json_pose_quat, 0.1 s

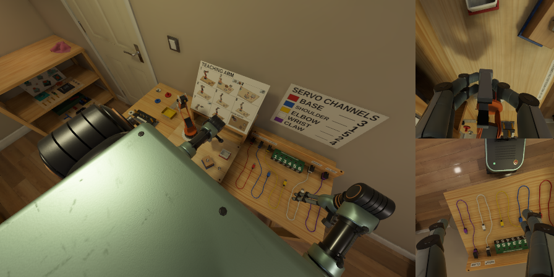R 433 -238 221, 0 0 -100, 0 100 0, 126, tips 0 -75 146, 12 74 147, -12 74 147. L 461 361 86, 7 28 -96, -100 4 -6, 16, tips 0 17 144, 12 -15 146, -12 -16 146. Base. Camera 104 45 879, 38 34 -86, 66 -75 0
{"right": {"position": [0.433, -0.238, 0.221], "rotation": [0.001, 0.000, -1.000, 0.001], "gripper": 0.126, "thumb": [0.000, -0.075, 0.146], "index": [0.012, 0.074, 0.147], "middle": [-0.012, 0.074, 0.147]}, "left": {"position": [0.461, 0.361, 0.086], "rotation": [0.125, -0.689, 0.709, 0.077], "gripper": 0.016, "thumb": [0.000, 0.017, 0.144], "index": [0.012, -0.015, 0.146], "middle": [-0.012, -0.016, 0.146]}, "base": [0.000, 0.000, 0.000]}

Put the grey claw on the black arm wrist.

{"left": {"position": [0.459, 0.367, 0.113], "rotation": [0.171, -0.730, 0.655, 0.096], "gripper": 0.001, "thumb": [0.000, -0.007, 0.132], "index": [0.012, 0.004, 0.138], "middle": [-0.012, 0.002, 0.138]}}
